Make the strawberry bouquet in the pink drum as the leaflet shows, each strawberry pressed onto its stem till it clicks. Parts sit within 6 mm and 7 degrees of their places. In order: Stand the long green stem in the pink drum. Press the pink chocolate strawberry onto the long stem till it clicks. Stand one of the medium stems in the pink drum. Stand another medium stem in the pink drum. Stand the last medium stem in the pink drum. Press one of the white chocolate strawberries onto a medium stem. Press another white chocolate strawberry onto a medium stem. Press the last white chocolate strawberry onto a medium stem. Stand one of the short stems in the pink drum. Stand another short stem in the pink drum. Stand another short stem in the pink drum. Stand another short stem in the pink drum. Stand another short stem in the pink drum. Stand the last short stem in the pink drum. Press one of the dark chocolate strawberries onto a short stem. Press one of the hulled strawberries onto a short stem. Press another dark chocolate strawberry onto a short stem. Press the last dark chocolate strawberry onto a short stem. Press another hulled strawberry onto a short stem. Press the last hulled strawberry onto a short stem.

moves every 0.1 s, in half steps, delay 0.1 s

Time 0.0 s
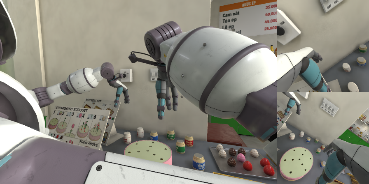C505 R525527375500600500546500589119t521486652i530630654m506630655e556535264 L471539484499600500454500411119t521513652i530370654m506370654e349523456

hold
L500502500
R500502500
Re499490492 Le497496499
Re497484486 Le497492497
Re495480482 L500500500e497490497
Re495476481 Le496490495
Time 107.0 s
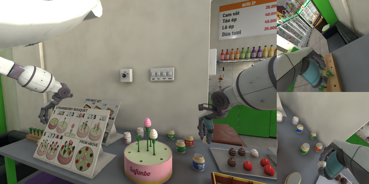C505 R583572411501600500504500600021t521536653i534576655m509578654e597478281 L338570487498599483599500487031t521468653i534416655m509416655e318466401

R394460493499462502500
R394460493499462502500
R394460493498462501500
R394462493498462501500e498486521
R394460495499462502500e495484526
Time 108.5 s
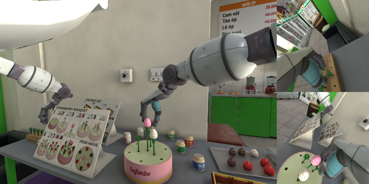C505 R516550407500600500429500570021t521536653i534576655m509578654e593471298 L338570487498599483599500487031t521468653i534416655m509416655e318466401

Ri499494498
hold
R498504501
R496508501
R498508499
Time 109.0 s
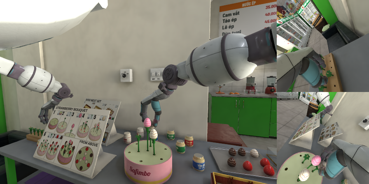C505 R515551407500600500429500571021t521535653i534576655m509578654e593471298 L338570487498599483599500487031t521468653i534416655m509416655e318466401

R500508500
R500508500
R500510500
R500508500
R500500500t502513497i499494498
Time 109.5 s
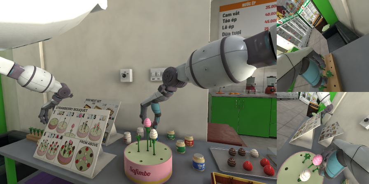C505 R515552407500600500429500571021t521535653i534576654m509578654e593472298 L338570487498599483599500487031t521468653i534416655m509416655e318465401

Rt502514496
hold
Rm500495498
Rt501513497i499493498
hold
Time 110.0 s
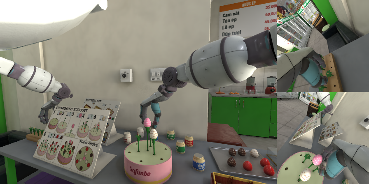C505 R515552407500600500429500571021t521536653i534576654m509578654e593472298 L338570487498599483599500487031t521468653i534416655m509416655e318466401

Rt501511497i499494498m500495498
R500490500t501511498
R500480500
R500480500
hold
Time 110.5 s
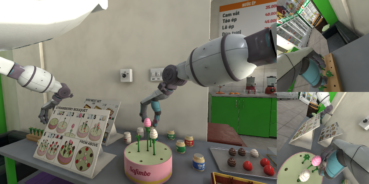C505 R515549407500600500429500571021t521535653i534576654m509578654e593471298 L338570487498599483599500487031t521468653i534416655m509416655e318465401

hold
hold
hold
R501504502
R501508504
R501510504
